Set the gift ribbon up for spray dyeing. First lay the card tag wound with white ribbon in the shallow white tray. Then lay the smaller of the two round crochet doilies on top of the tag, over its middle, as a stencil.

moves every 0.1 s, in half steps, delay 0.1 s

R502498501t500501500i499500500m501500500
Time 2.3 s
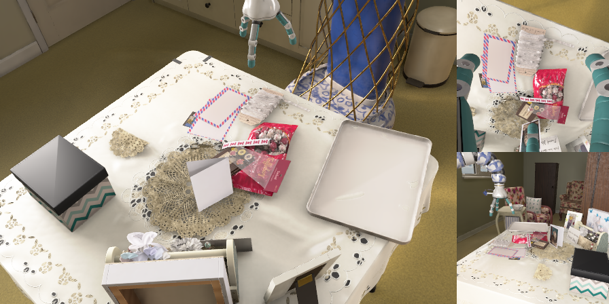C547 R506659495500600500561500421142t500418647i571541647m429541647e502586561

R502496501498504499500t500512500i490494500m510494500
R500496500496510498500
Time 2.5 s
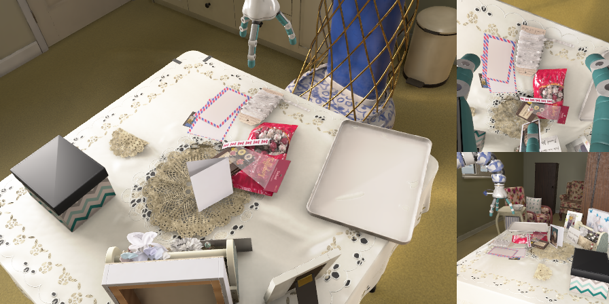C547 R506659495500600500561500421142t500419647i570540647m430540647e502586561

R498496499494520498500t500510499i491495499m509495499e488492512
R496498500490528498500t500507499i491495499m509495499
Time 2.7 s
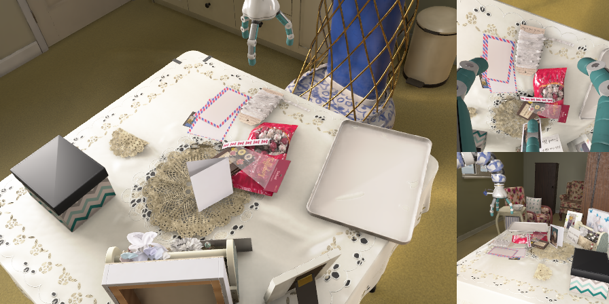C547 R506659495501600499558499419125t500429647i561535647m439535647e502586561

R496498500490530498500t500506500i492495500m508495500
R496498500490524498500t500505500i496497500m504497500
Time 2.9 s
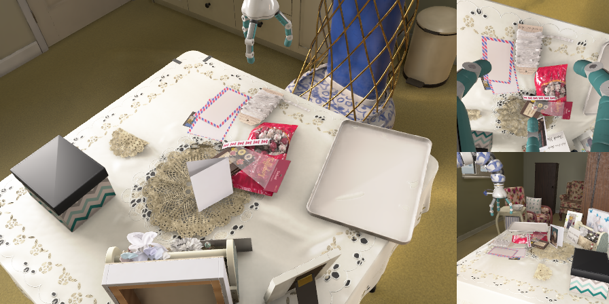C547 R506659495501600497552497415114t500434646i556532646m444532646e501586562

R498498499493518497500i499499500m501499500
R498498499494512498500t500503501i488493500m512493500
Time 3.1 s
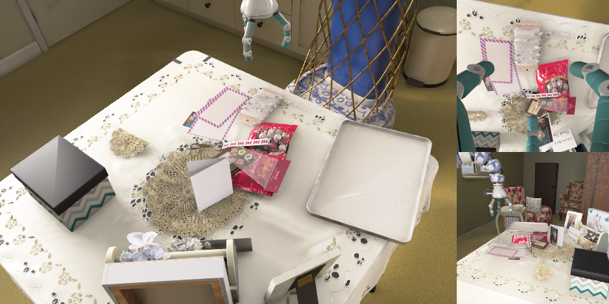C547 R505659495501600494546494411108t500437647i553530647m447531647e500586564

R498498499496510498500t500502500i499500500m501500500
R498498499496510498500t500506500i493496500m507496500
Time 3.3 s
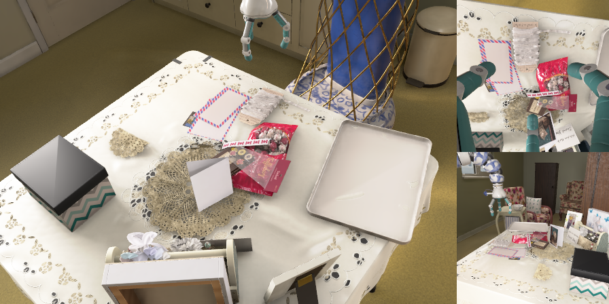C547 R505659494502600492543492410099t500438647i548527647m452527647e500587565

R500496500496510498500t500501500i504503500m496503500
R503496497496508498500
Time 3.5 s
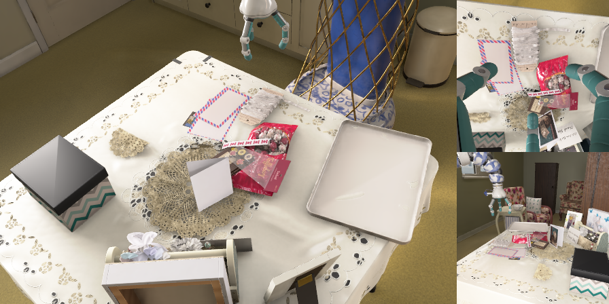C547 R505659494502600492540491409096t500442647i547527647m453527647e499587566

R505496498496508498500
R503498499496510498500
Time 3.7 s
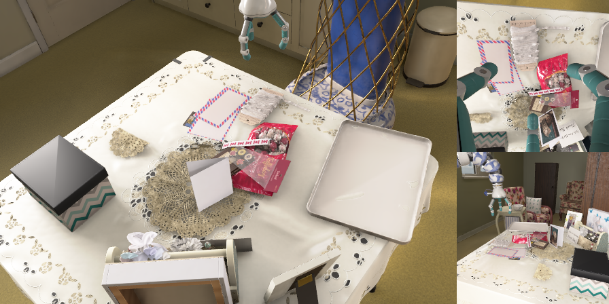C547 R505658494502600490538490408102t500440647i550529647m450529647e499587567

R499498502496512498500
R497498501496516498500e550598499
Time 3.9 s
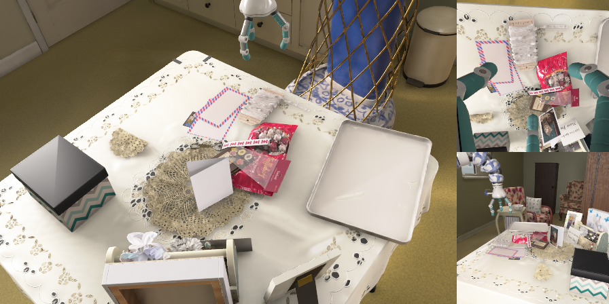C547 R505658494502599489536489407103t500440647i551530647m449530647e499588567

R497500501494518498500e565612501
R497502503494520498500e577616497
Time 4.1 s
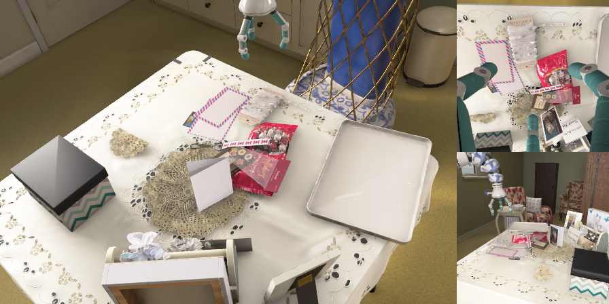C547 R505658494502599488534488407103t500440647i551530647m449530647e499589568

R491504505493526497500e576606499
R489508511492534494500e582600500
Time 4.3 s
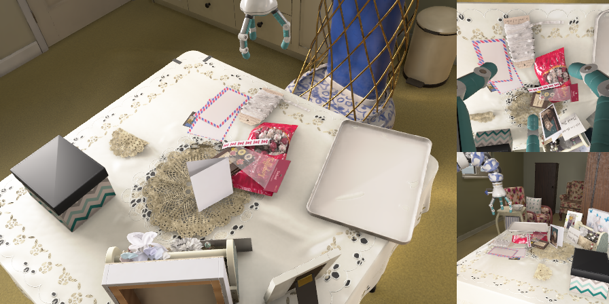C547 R505657493502599486532486406103t500440647i551530647m449530647e502595567

R487510510490544494500e585588505
R488508508486550492500e582574506
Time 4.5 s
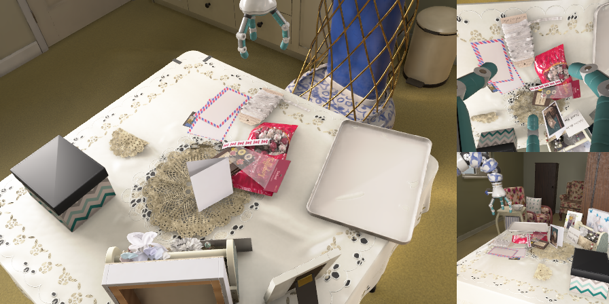C547 R505657492502599484525484405103t500440647i551530647m449530647e507601567

R489508506484554491500e585566505
R491504505483552493500e580550510
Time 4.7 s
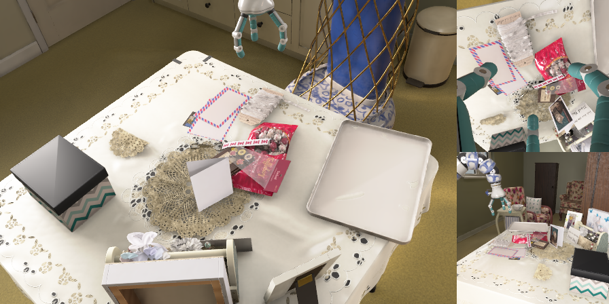C547 R503658493502598480512479403103t500440647i551530647m449530647e513607568

R494500504483550493500e579544503
R495500502483548493500e575542501
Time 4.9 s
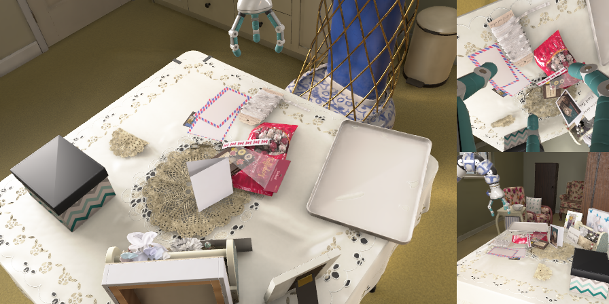C547 R503658493502597475497475403103t500440647i551530647m449530647e520612568

R496500500483548493500e570542494
R496502500483548493500e565544495
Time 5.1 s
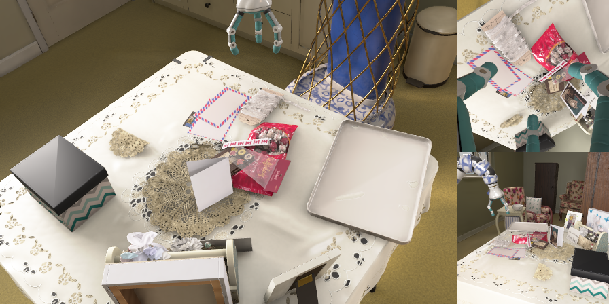C547 R502658493501595470484470406103t500440647i551530647m449530647e526615569

R496498498483548493500
R498498499483548493500
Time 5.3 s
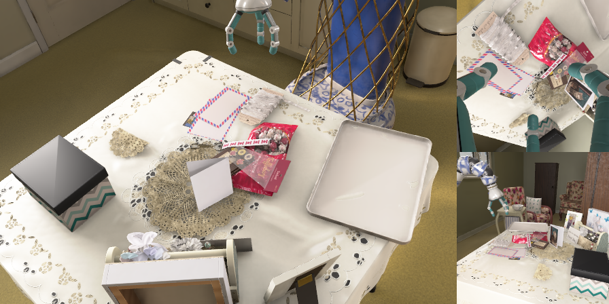C547 R502658493499594466471467410103t500440647i551530647m449530647e531619568

R498496499482548492500
R500502500482548492500
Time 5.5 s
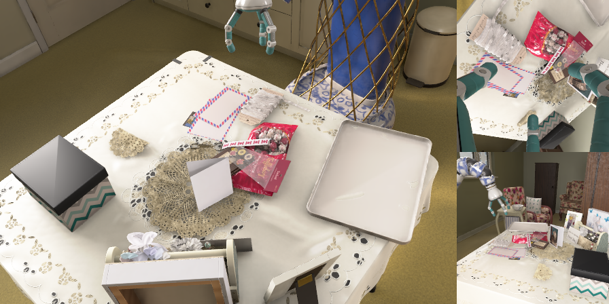C547 R501658492496592462459464416103t500440647i551530647m449530647e535621568

R498500499482548492500
R498500499482548492500
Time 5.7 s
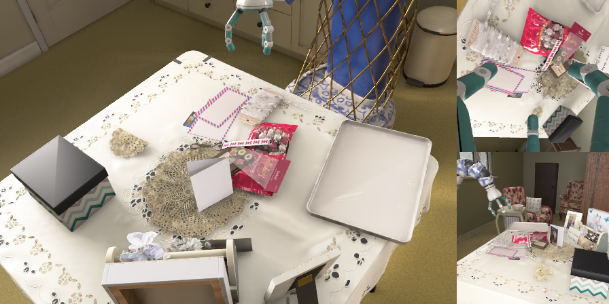C547 R501658492493590458448461424103t500440647i551530647m449530647e539623569

R498500499482548490500
R500500500482548490500
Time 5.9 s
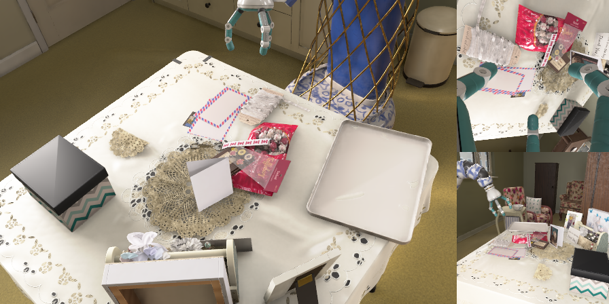C547 R500658492490589455437459434103t500440647i551530647m449530647e542625570

R500500500482548490500
R501500498482548490500
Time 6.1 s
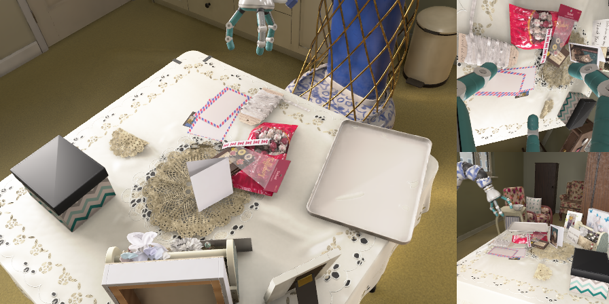C547 R500658492486587452428458445103t500440647i551530647m449530647e546627571

R503502499483548489500
R503502499483546489500
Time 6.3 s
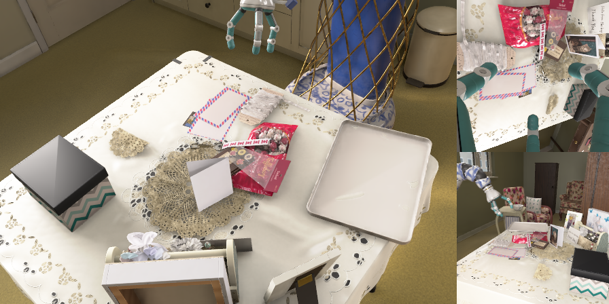C547 R500658491482585450420458457103t500440647i551530647m449530647e549628572

R503502499483546489500
R503500499483546489500
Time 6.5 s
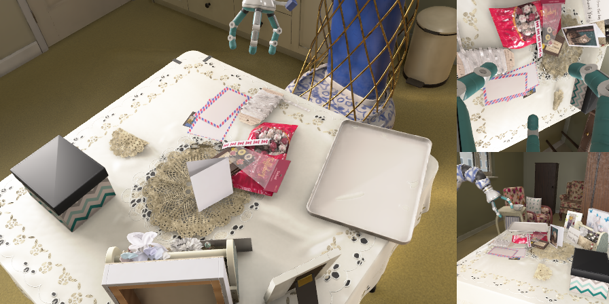C547 R500658491479583449414459469103t500440647i551530647m449530647e551630573

R503502499483548489500
R502502501484546487500
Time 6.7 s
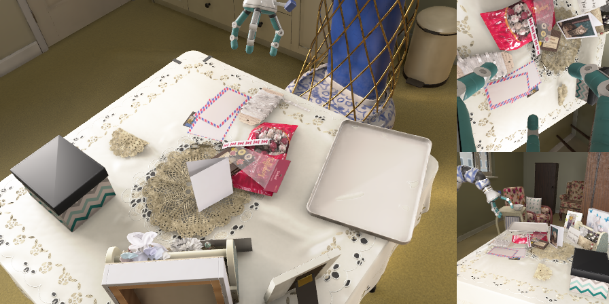C547 R500658491475582448410461482103t500440647i551530647m449530647e554631573

R502502501483544489500
R502500501485540489500
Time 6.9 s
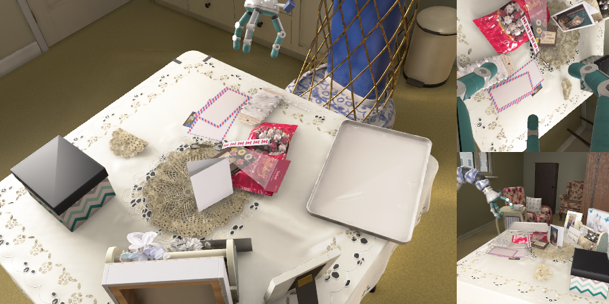C547 R500659491471580448407464495103t500440647i551530647m449530647e556632574

R504500500489532491500
R504500500492524492500
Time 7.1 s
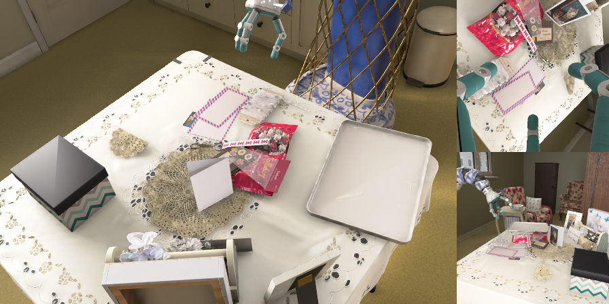C547 R500659491468579448406467507103t500440647i551530647m449530647e558633574

hold
hold
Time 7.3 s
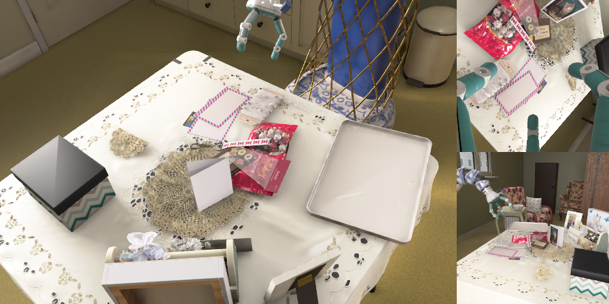C547 R500659491466579449406469514103t500440647i551530647m449530647e559634574

hold
hold
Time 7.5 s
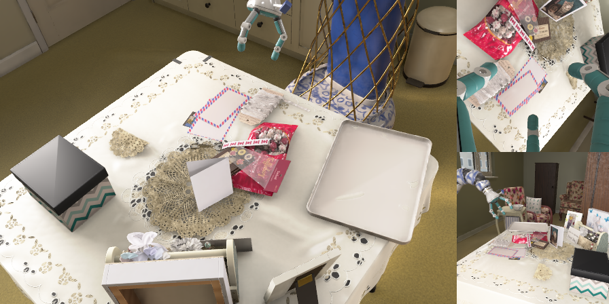C547 R500659491466579449406469516103t500440647i551530647m449530647e560634574

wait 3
R503498503
hold
hold
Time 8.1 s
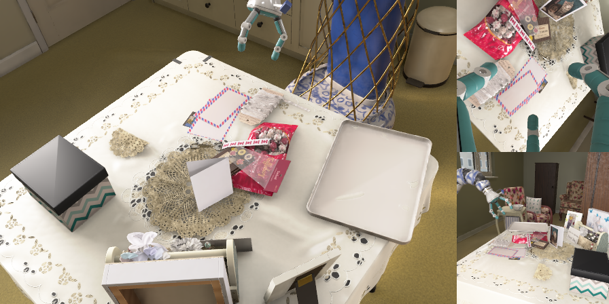C547 R500659491466579449406469516103t500440647i551530647m449530647e560634574

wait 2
R502500501
R502508501e503508499
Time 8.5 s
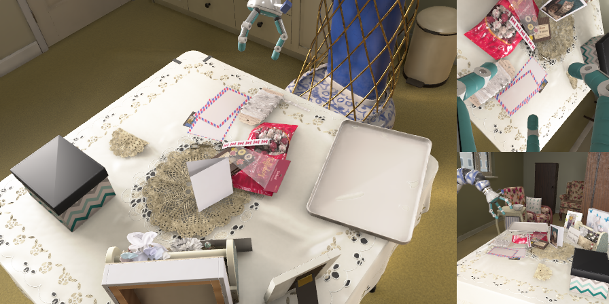C547 R500659491466579449406469515103t500440647i551530647m449530647e560634574

R502522501e500520500
R502538501e500538500
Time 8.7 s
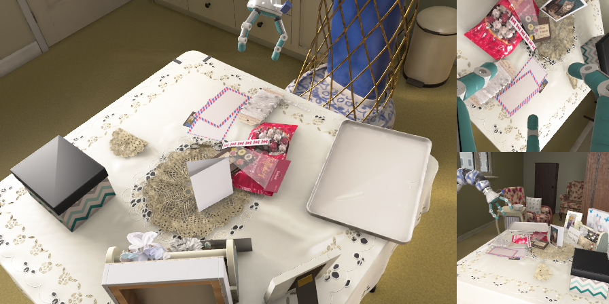C547 R500660491466579449406469515103t500440647i551530647m449530647e560634574

R502552501e500554500
R502564501e502564501
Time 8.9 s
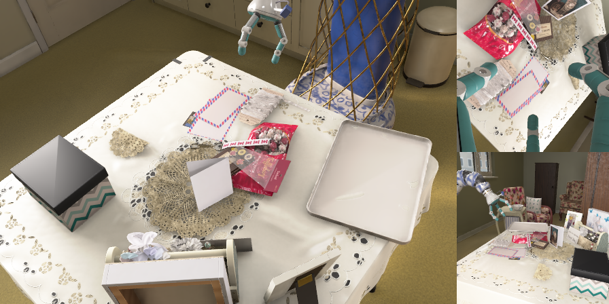C547 R500663491466579449406469516103t500440647i551530647m449530647e560637574

R502568501e501568503
R502568501e501568503
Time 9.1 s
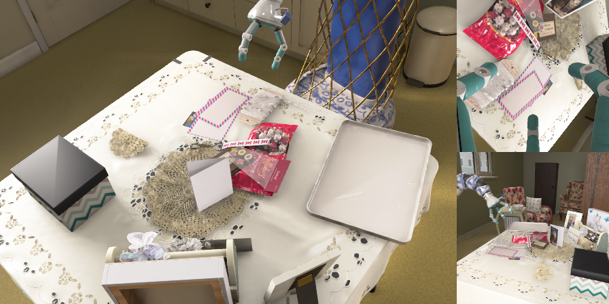C547 R500668491466579449406469516103t500440647i551530647m449530647e560641574

R502564501e500564500
R502564501e500564500
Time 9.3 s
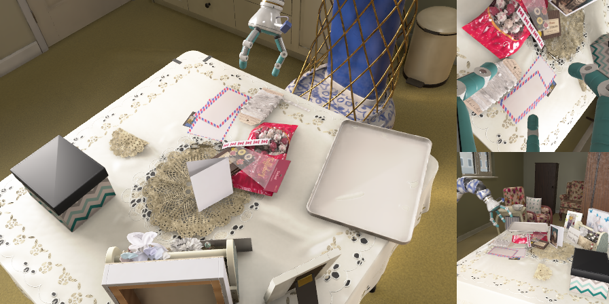C547 R500674491466579449406469516103t500440647i551530647m449530647e560647574

R501562503e500564500
R501564503e500564500
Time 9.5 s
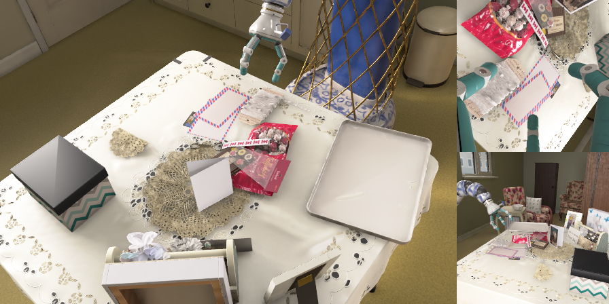C547 R500679491466579449406469516103t500440647i551530647m449530647e560652574

R502560501e500562500
R502560501e500562500
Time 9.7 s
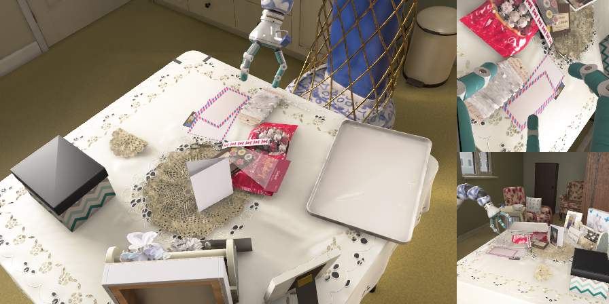C547 R500684491466579449406469516103t500440647i551530647m449530647e560657574

R502562501e500564500
R502562501e500564500
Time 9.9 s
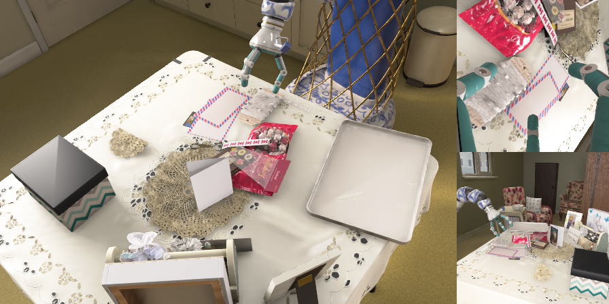C547 R500689491466579449406469516103t500440647i551530647m449530647e560662574

R502560501e500564500
R502556501e501560498
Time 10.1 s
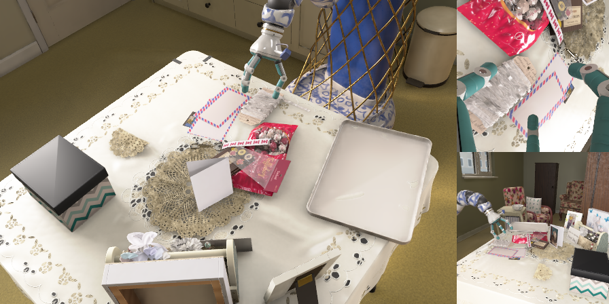C547 R500694491466579449406469516103t500440647i551530647m449530647e560667574

R502548501e499554497
R502536501
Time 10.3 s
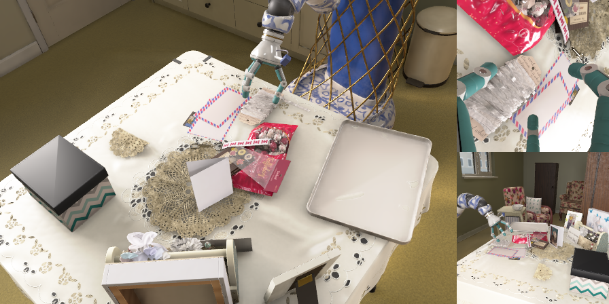C547 R500698491466579449406469516103t500440647i551530647m449530647e560672574

hold
hold
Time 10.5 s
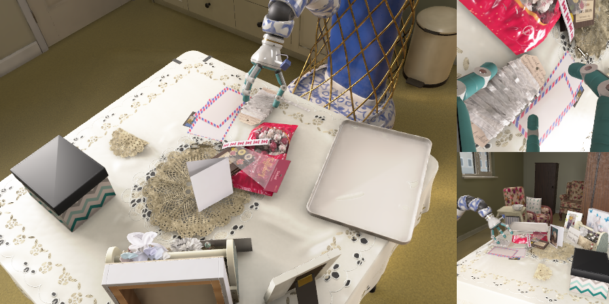C547 R500701491466579449406469515103t500440647i551530647m449530647e560676574

R501504503
hold
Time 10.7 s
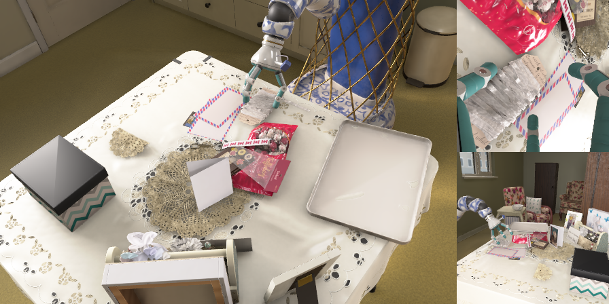C547 R500702491466579449406469516103t500440647i551530647m449530647e560677574

hold
hold
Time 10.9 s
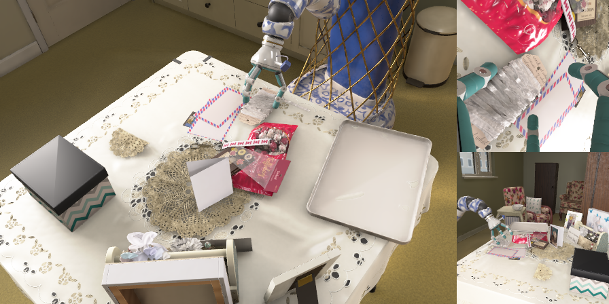C547 R500702491466579449406469516103t500440647i551530647m449530647e560677574

hold
R500500500
R500506500
R498510499
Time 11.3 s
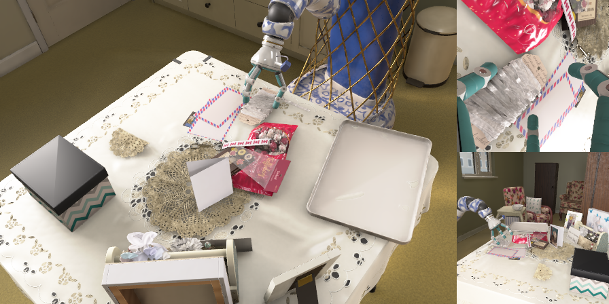C547 R500702491466579449406469515103t500440647i551530647m449530647e560677574

R500514500
R500514500
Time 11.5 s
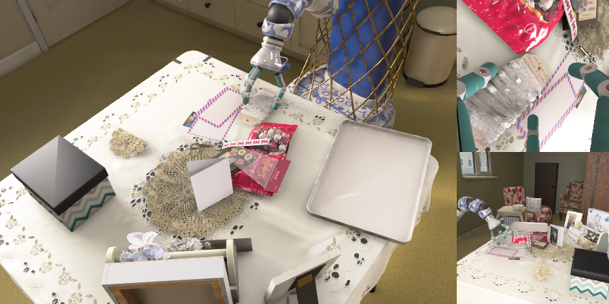C547 R500703491466579449406469516103t500440647i551530647m449530647e560677574

R500514500
R499514502
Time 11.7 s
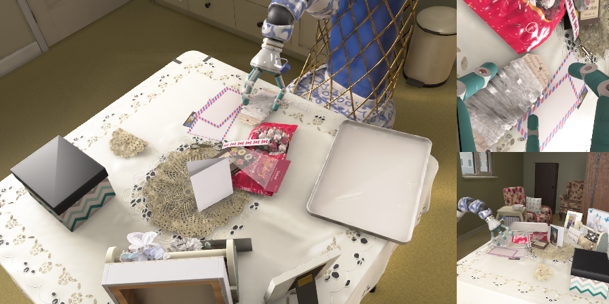C547 R500704491466579449406469515103t500440647i551530647m449530647e560678574

R501514503
R501516503
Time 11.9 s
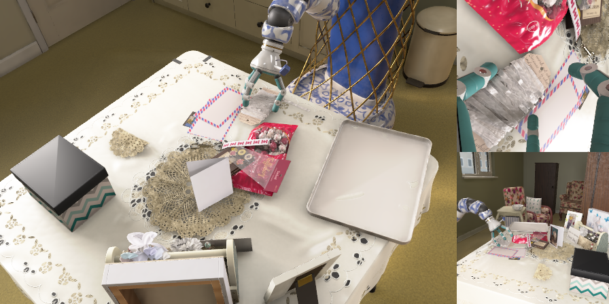C547 R500706491466579449406469515103t500440647i551530647m449530647e560679575

R502516501
R500514500
